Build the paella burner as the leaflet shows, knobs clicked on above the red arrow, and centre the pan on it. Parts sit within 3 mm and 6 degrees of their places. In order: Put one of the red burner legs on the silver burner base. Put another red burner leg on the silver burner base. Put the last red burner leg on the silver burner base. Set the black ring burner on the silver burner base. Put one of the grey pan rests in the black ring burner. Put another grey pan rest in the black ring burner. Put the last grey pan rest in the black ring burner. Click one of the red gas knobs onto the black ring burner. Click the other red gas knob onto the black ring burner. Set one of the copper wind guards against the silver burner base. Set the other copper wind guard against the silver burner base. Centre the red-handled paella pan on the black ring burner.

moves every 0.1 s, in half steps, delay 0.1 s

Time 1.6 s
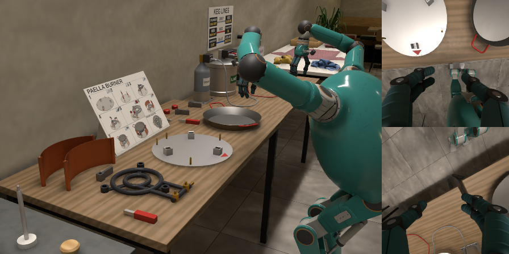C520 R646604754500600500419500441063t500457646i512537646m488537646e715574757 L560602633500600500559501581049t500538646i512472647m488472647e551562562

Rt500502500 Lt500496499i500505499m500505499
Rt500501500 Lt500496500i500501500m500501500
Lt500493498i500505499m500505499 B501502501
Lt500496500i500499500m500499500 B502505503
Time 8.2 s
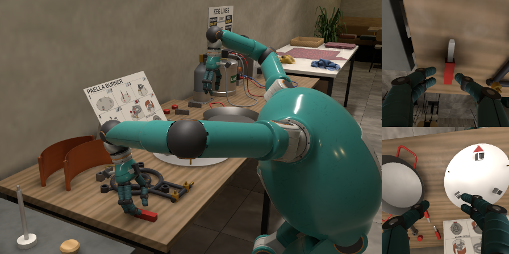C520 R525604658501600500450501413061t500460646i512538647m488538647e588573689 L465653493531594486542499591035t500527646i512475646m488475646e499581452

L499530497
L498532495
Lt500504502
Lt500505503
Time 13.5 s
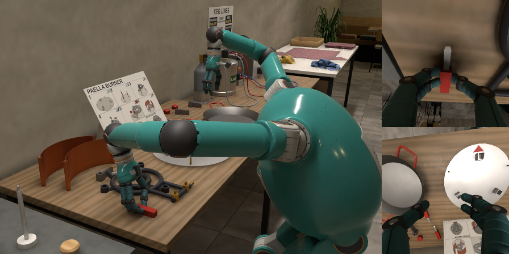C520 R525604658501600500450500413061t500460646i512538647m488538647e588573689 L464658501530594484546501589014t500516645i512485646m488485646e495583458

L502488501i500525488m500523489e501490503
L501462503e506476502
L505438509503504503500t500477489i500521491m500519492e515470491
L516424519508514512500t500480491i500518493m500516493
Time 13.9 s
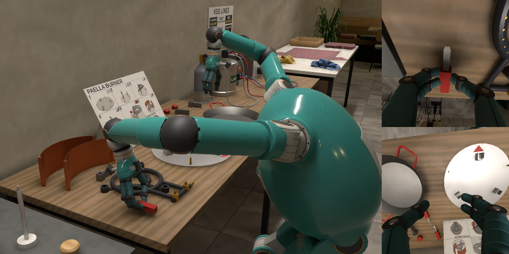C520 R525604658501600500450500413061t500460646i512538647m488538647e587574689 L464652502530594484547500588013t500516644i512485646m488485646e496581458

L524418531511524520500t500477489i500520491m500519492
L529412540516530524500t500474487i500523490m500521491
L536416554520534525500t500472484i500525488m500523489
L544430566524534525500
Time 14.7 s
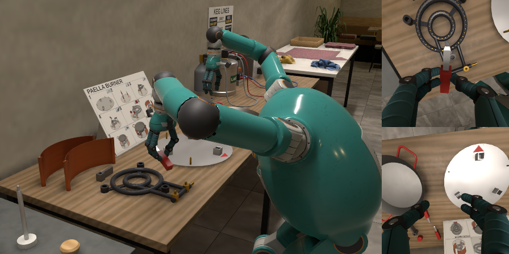C520 R525604658501600500450500413061t500460646i512538647m488538647e588573689 L480624527493599509581500559013t500516644i512485646m488485646e506568451

L556492590533536516500
L556498590533534514500e493498512
L554500589532534511500
L554500589533534509500
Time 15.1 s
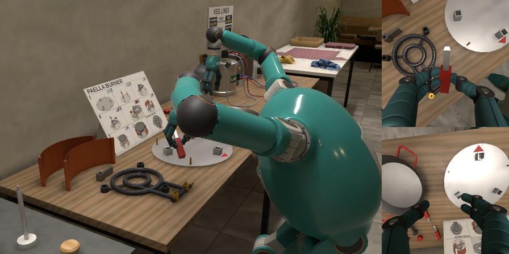C520 R525605658501600500450501413061t500460646i512538647m488538647e587574689 L493622548486593535594501535013t500516644i512485646m488485646e505567452

L552502589536534506500
L553504591537536505500e473516528
L551504590537536505500
L551504590536534502500
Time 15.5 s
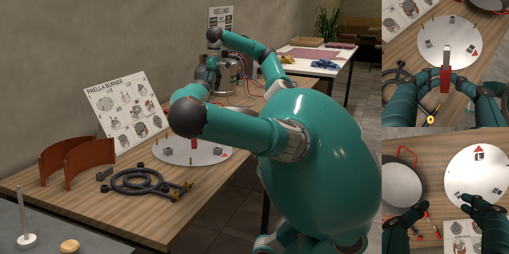C520 R525604658501600500450501413061t500460646i512538647m488538647e587574689 L505622568495579561600500508013t500516644i512485646m488485646e500570458

L551506592536534497500
L551508592536536496500e457544558
L547516591537534494500e458558565
L549526592536534491500e456576570
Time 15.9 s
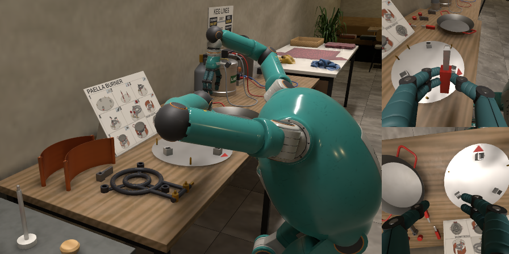C520 R525604658501600500450501413061t500460646i512538647m488538647e587574689 L517623589515560578598500481013t500516644i512485646m488485646e491577470

L543536580532532490500e466584572
L533550568531530489500e475598561
L518558546524522490500e485610535
L506554522516512493500e498600514
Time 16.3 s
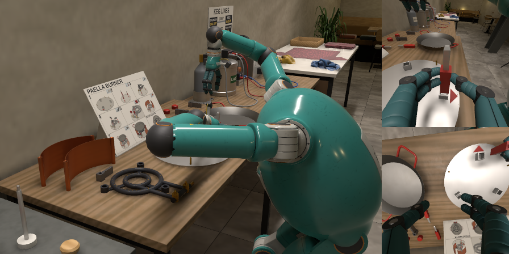C520 R525604658501600500450501413061t500460646i512538647m488538647e587574689 L527631605539540583591500458013t500516644i512485646m488485646e483595485

L501542507509506495500e504574502
Lt500473485m500524488
hold
L500500500
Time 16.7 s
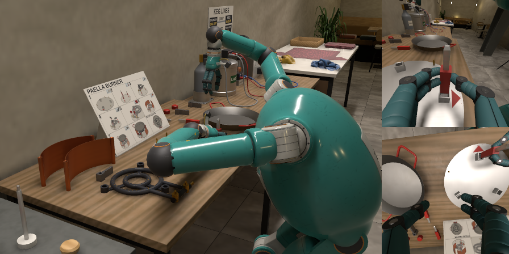C520 R525604658501600500450501413061t500460646i512538647m488538647e587574689 L527638606543534584589499454013t500516644i512485646m488485646e483610486

hold
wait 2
L500504500502502501500
L500508500
L501510498502502501500
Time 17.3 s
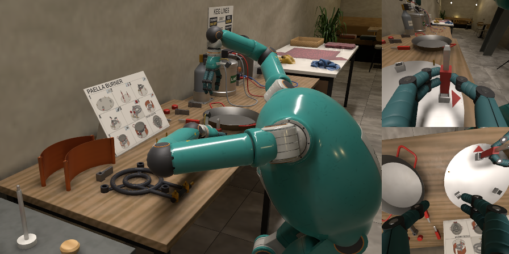C520 R525604658501600500450500413061t500460646i512538647m488538647e587574689 L527638606543534584589500454013t500516644i512485646m488485646e483611486

L501508498
L500508500
L500510500
L500510500
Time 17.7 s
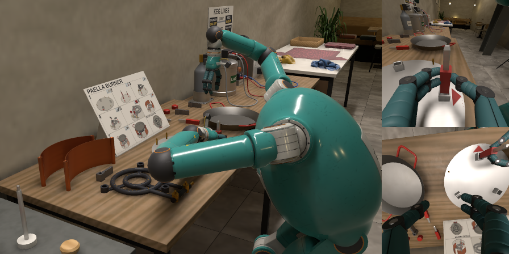C520 R525604658501600500450500413061t500460646i512538647m488538647e587574689 L528640606544533583588501453013t500516644i512485646m488485646e484614486

L500510500
L500510500
L500512500
L500510500
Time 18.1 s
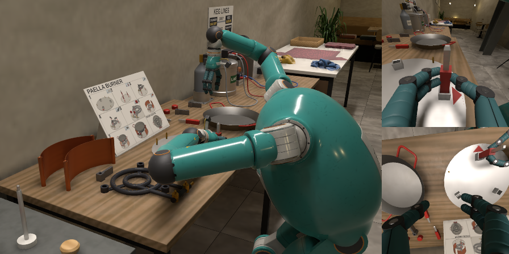C520 R525604658501600500450500413061t500460646i512538647m488538647e587574689 L528642606544533583588501453013t500516644i512485646m488485646e484616486

L500510500
L500512500
L500512500
L500510500
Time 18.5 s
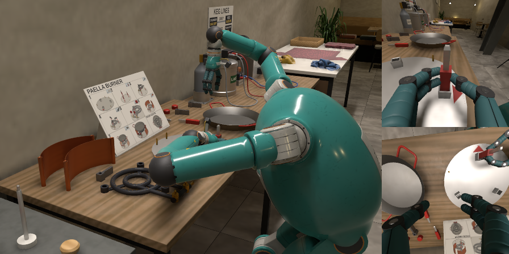C520 R525604658501600500450500413061t500460646i512538647m488538647e587574689 L528645606544533583588501453013t500516644i512485646m488485646e485618486

L500510500
L500512500
L500512500
L498510499
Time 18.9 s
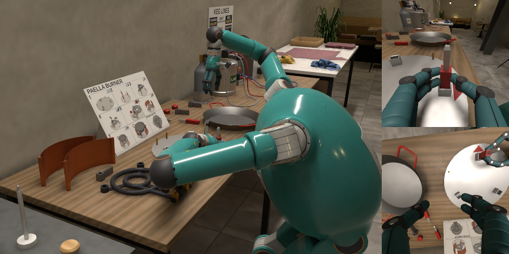C520 R525604658501600500450500413061t500460646i512538647m488538647e587574689 L528647606544533583588501453013t500516644i512485646m488485646e485620486

L498508499
L498508499
L500500500
hold
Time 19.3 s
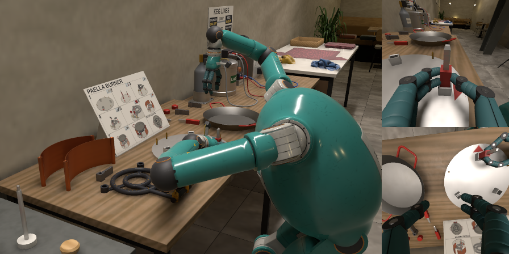C520 R525604658501600500450500413061t500460646i512538647m488538647e587574689 L528648606544533584588501453013t500516644i512485646m488485645e485621486

hold
hold
hold
hold
R494506510502516501500t500505500i500495500m500495500 L498500499t500480491i500518492m500518492
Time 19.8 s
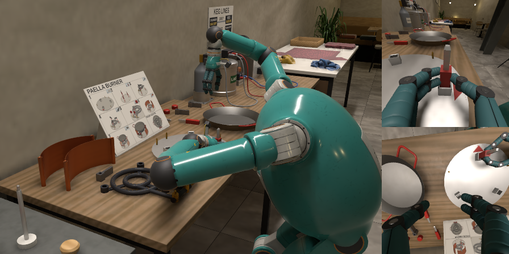C520 R525604658501600500450500413061t500460646i512538647m488538647e587574689 L528648606544533583588501453013t500516644i512485646m488485645e485620486

R488510523503534503500t500512500i500488500m500488500 L498498499t500494498i500505498m500505498
R484514534502548505500t500509500i500492500m500492500 Lt500501500i500499500m500499500
R480518539504556506500t500509499i500493499m500493499 L500500500t500502500i500498500m500498500
R477520540505558504500t500503500i500497500m500497500 Lt500503500i500497500m500497500
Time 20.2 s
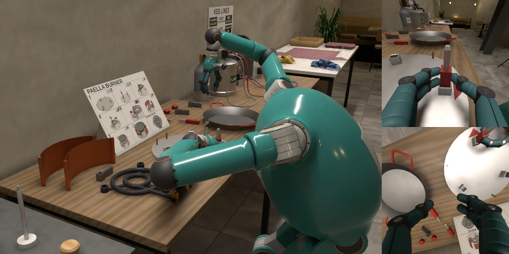C520 R522607664498600502428500431043t500470646i512530647m488530647e588575689 L528648606544533583588501453017t500518645i512484646m488484646e485620486

R479518541506558502500t500509498i500493499m500493499 L499496497t500504500i500495500m500496500
R479518541507560503500t500518494i500485496m500485496 L490482483t500507500i500492500m500493500
R478520538507560503500t500504499i500497499m500497499 L482466465499500502500
R478518538508560501500t500495502i500503501m500503501 L481442451494494504500m500495501
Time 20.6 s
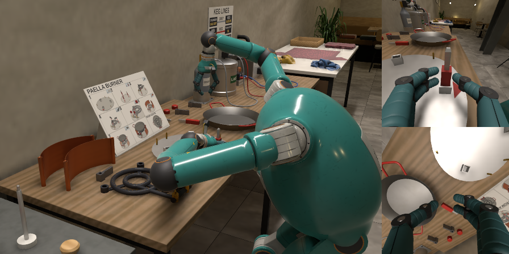C520 R518611673498600508405500470021t500482642i512520645m488520645e588575689 L526645604544533583588501453028t500523645i512478646m488479646e485620484

R479518541508560501500 L481422447489488506500t500501501
R479520541508558501500 L483412447484484507500
R479522541507560499500 L484408446482482506500e522376446
R478522538507560499500e472492495 L484410439482482506500e535392441
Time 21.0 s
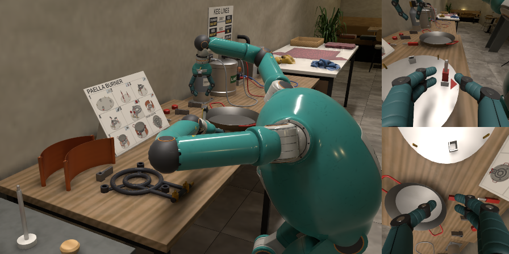C520 R513615682502599513401500515035t500474646i512526647m488526647e583575689 L522628592534543584593501462033t500526646i512475646m488475647e486600472

R478522538507560499500t500499500e470490494 L483416432481482505500e548414436
R478520538508558497500 L477428424481482505500
R480524539508558497500 L473440413481482505500t500501500
R480528537508560497500 L470456405479482504500
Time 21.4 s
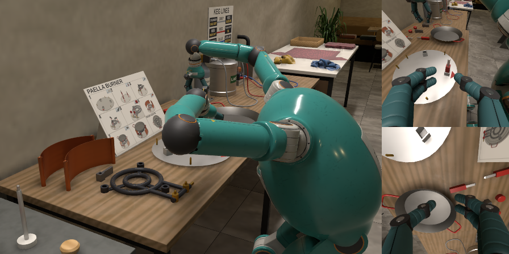C520 R508620691512598515418501557036t500473646i512526647m488526647e576574688 L516611576519556581597501477033t500526646i512475646m488475647e496580457

R480530537506560496500 L469468403480482502500
R481530535505558493500 L470478401480482502500
R482532534505558493500 L468486400480482502500
R483536530504558495500 L466494399480482501500
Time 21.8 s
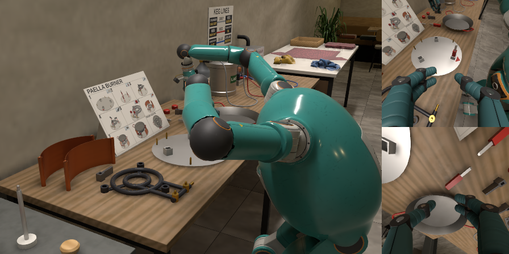C520 R504627699522597511452501588036t500473646i512526647m488526647e567575686 L509605554506568573600501491034t500526646i512475646m488475647e512576440

R484538528504558495500e456508486 L465498397480482501500
R485540526502560494500 L465500397478482500500
R489540521502558494500 L466502399479482498500
R493544517500554494500 L465500397479482498500
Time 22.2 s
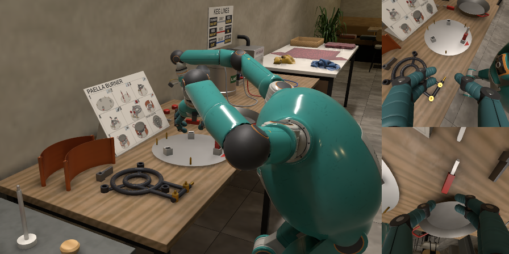C520 R501636704530595501496500600036t500473646i512526647m488526647e556577683 L502604531496578562600501506034t500526646i512475646m488475647e530576429

R495540511500548496500 L465500397479482498500
R498540506502536496500 L465500397478480495500e538508486
R499538502501520498500 L464500399478480495500
R499524502500508500500 L462500398480482496500
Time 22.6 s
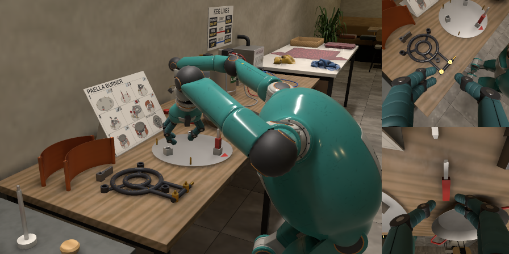C520 R500645706533594491528500596036t500473646i512526647m488526647e550583681 L494604507490587548598500520034t500526646i512475646m488475647e542577424

R499506502500502500500 L465502401481482494500
L468502409481482494500
L472502421483486495500
L483502456490492498500
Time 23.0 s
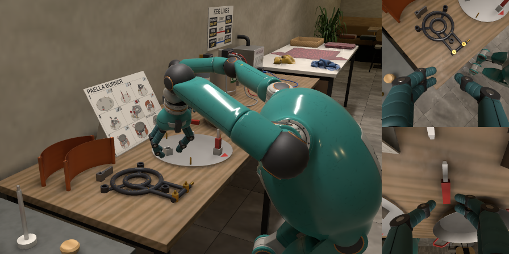C520 R500647706533594490530500595036t500473646i512526647m488526647e549585681 L487604486488593535594500534034t500526646i512475646m488475647e548577422

hold
L498500499
hold
hold
hold
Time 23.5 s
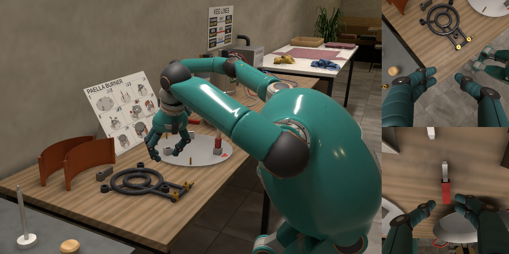C520 R500647706533594490530500595036t500473646i512526647m488526647e549585681 L486604482488594532593500536034t500526646i512475646m488475647e548577422

R495520502
R491538505
R492540503
R497534503e491510496
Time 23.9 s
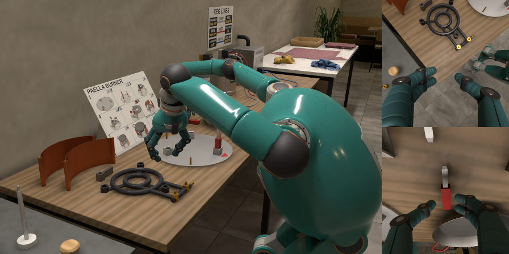C520 R499653707533594490530500595036t500473646i512526647m488526647e547587681 L486604482488594532593500536034t500526646i512475646m488475647e548577422

R499528502
R500520500
R500512500
hold
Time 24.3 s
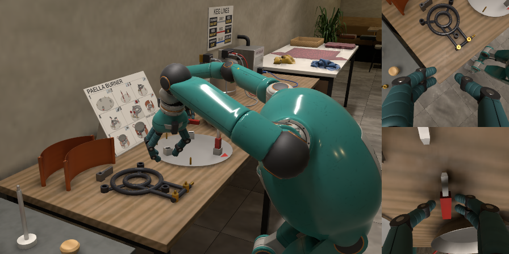C520 R499658707533594490530500595036t500473646i512526647m488526647e546589680 L486604482488594532593500536034t500526646i512475646m488475647e548577422

hold
Rt500505500i500496500m500496500
Ri500495500m500495500
Rt500506500i500495500m500495500
Rt500506500i500495500m500495500
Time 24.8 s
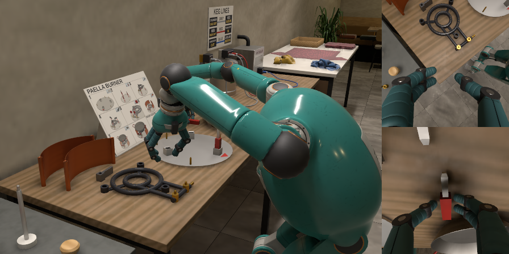C520 R499658707533594490530500595029t500477646i512523647m488523647e546590680 L486604482488594532593500536034t500526646i512475646m488475647e548577422

Rt500505500i500495500m500495500
Rt500505500i500495500m500495500
Rt500505500i500495500m500495500
Rt500505500i500495500m500495500
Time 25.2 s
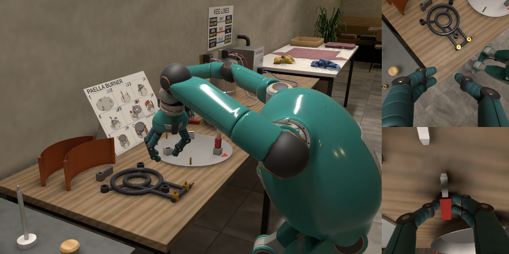C520 R499658707533594490530500595019t500482646i512518647m488518647e546590680 L486604482488594532593500536034t500526646i512475646m488475647e548577422

Rt500506497i500495498m500495498
Rt500518491i500486494m500486494
Rt500529483i500478489m500477489
Rt500531482i500476489m500476489
R500494500i500476489m500476489
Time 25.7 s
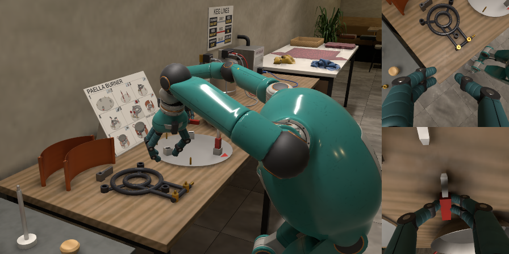C520 R499658707533594490530500595014t500485645i512516646m488516646e546590680 L486604482488594532593500536034t500526646i512475646m488475647e548577422

R500472500
R501450498499498502500m500475488
R501450492500484504500
R501462487502470510500
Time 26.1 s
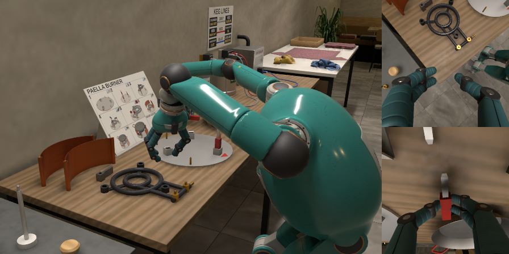C520 R499651707532594490528500596014t500485645i512516646m488516646e547587681 L486604483488594532593500536034t500526646i512475646m488475647e548577422

R502470486501456513500
R504474484500446515500
R504474484499440517500
R504474484497440518500e554480516
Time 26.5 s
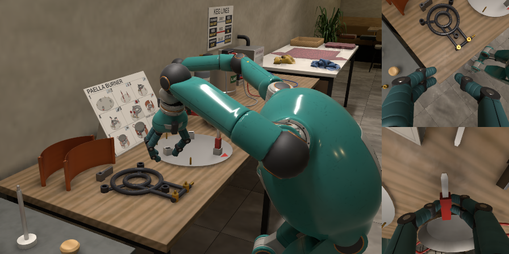C520 R499645704523597502492500600014t500485645i512516646m488516646e557581684 L486604483488594532593500536034t500526646i512475646m488475647e548577422

R504474484493440517500e551484512
R502474484491440516500e547492511
R502474484491440516500e543498511
R502474484489440515500e540496508
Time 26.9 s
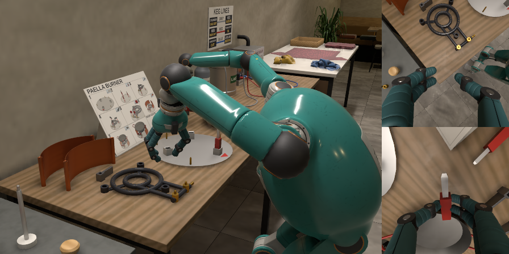C520 R500639700507600504448500585014t500485645i512516646m488516646e568578687 L486605482488594532593500536034t500526646i512475646m488475647e548577422

R502476484486440514500
R503478482484440513500
R504480480485440511500
R502480479484440508500
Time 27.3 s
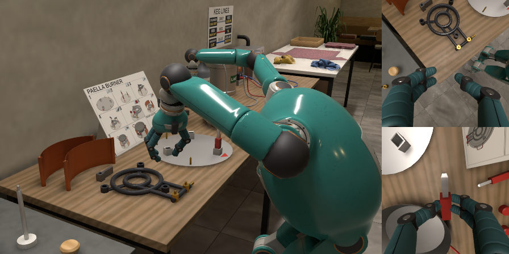C520 R500634696497600495415500553014t500485645i512516646m488516646e576578689 L486604482488594532593500536034t500526646i512475646m488475647e548577422

R502482479482440506500
R501484477483440504500
R502486475481440503500
R500488474480440501500
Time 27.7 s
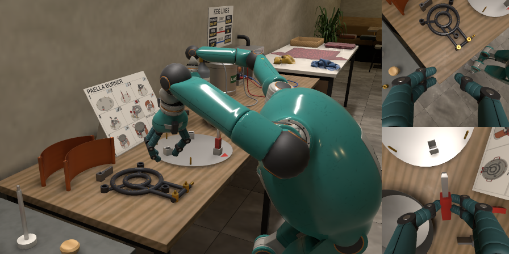C520 R500630691498598480401500510014t500485645i512516646m488516646e575578689 L486604482488594532593500536034t500526646i512475646m488475647e548577422

R500490474482438497500e463496489
R500492474483438495500e456494486
R499492471483438495500
R499494471483440493500
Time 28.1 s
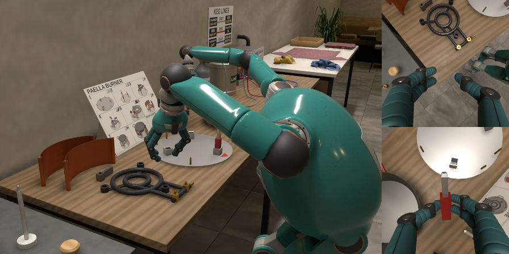C520 R501628685513594468407500464014t500485645i512516646m488516646e568578687 L486604482488594532593500536034t500526646i512475646m488475647e548577422

R499494471485440489500
R499496471488444488500
R499498482492464492500
Rt500529484
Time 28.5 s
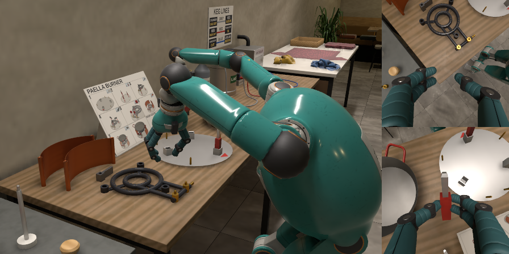C520 R501627679533588467430500428014t500485644i512516646m488516646e556579683 L486605482488594532593500536034t500526646i512475646m488475647e548577422

hold
hold
R499500487498476495500e478486485
R499498471492450488500e453466463
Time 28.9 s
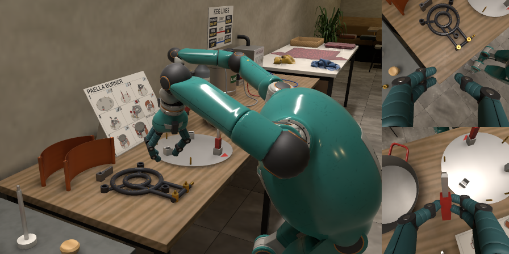C520 R501627679536588468433500426014t500485645i512516646m488516646e554579683 L486604483488594532593500536034t500526646i512475646m488475647e548577422

R497496466491440485500e445454449
R500496470493442484500e448452444
R501498470496440483500e450458443
R500498468499440482500e456468445
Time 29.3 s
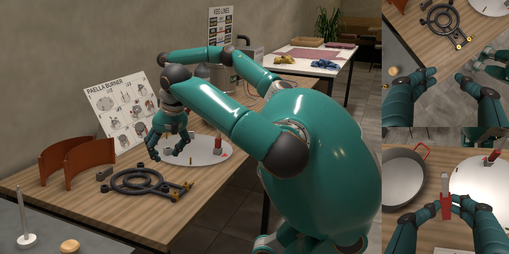C520 R501626672557581483472500404014t500485645i512516646m488516646e543571673 L486605482488594532593500536034t500526646i512475646m488475647e548577422

R501500466499440480500e460476449
R501502466502438479500e467482454
R501502466504440480500e472484458
R502504464505440483500e479484463
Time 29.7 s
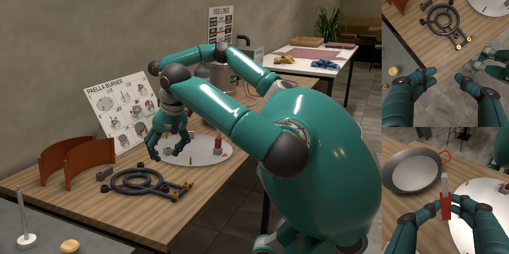C520 R502627665569571513519500402014t500485645i512516646m488516646e535565662 L486604482488594532593500536034t500526646i512475646m488475647e548577422

R504504465507440483500e482482465
R504504465509440482500e484484465
R504506465511440483500e486484466
R505510467512442486500e488484467
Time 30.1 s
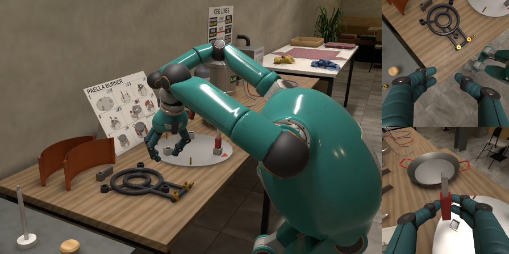C520 R503627658563560549561500421014t500485645i512516646m488516646e530561653 L486604482488594532593500536034t500526646i512475646m488475647e548577422

R505510467514442488500e490484466 Le496506498
R507512468515440489500e490484466
R506516470516440492500e490488466
R507520473516442493500e489490465
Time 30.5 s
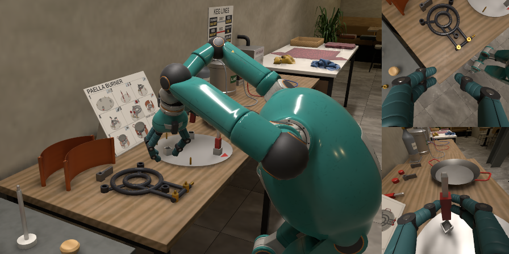C520 R503630652538548579590500457014t500485645i512516646m488516646e528558646 L486604482488594532593500536034t500526646i512475646m488475647e548577422

R508522480518446494500
R506522485517448496500
R504530491512462498500
R502532494506476500500
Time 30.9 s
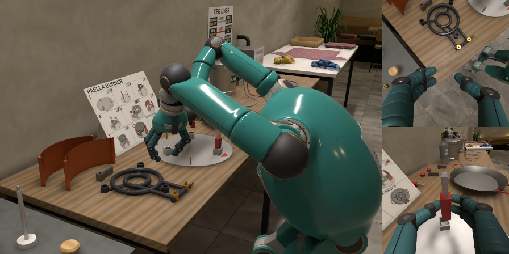C520 R504635648503536593600500497014t500485645i512516646m488516646e525557639 L486604482488594532593500536034t500526646i512475646m488475647e548577422

R503522499
R503506499502496501500
R500500500
Ri500475488
